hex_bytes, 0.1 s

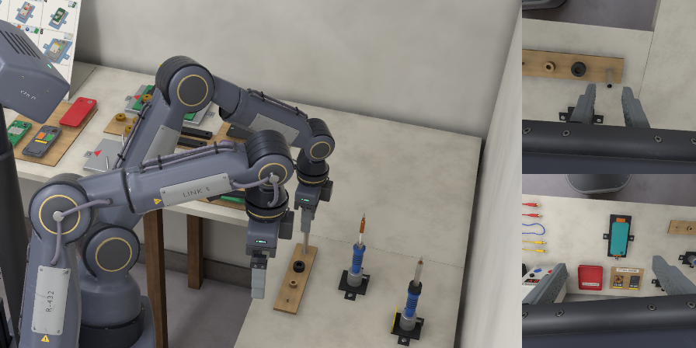R 43 1018 1019, 0 100 0, 12 0 99, 110. L 154 1276 1420, 1 100 0, 26 0 96, 33. Base. Camera 2181, 2 63 78, 100 -4 0

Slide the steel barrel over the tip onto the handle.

800800800800800800000801806802800800800B32800800800
